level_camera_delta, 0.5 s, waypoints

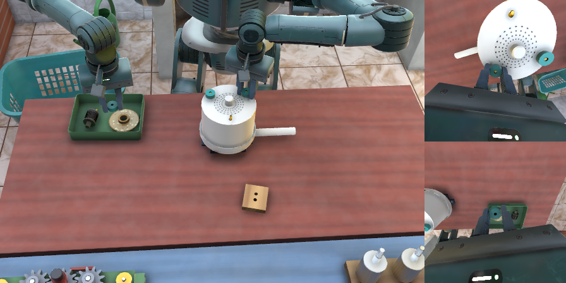R -228 826 769, 0 100 0, -97 0 -25, 24. L 98 883 873, 0 100 0, -90 0 43, 23. Base. Camera 1053, 1 78 62, 100 -1 0

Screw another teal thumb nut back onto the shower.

R500500500500500500492 L500500500500499500516 B500500500
